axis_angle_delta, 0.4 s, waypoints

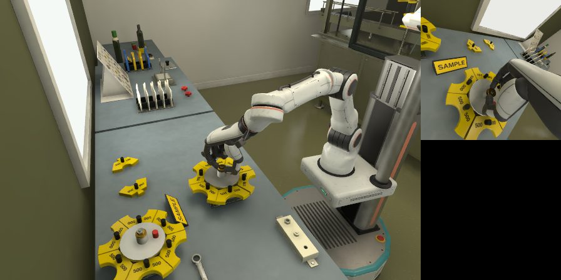R 694 193 103, 0 0 -100, 64 -77 0, 11, tips 25 43 154, 25 87 157, 9 64 89, -14 60 80, -31 59 72. Camera 894 895 700, -19 -82 -55, -97 24 -3

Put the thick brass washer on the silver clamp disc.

position: -0.1 0.1 0.2; gripper: 1.3; thumb: 0.0 -0.2 0.0; index: 0.0 0.1 0.0; middle: 0.0 0.0 0.0; ring: 0.0 0.0 0.0; little: 0.1 -0.1 0.0
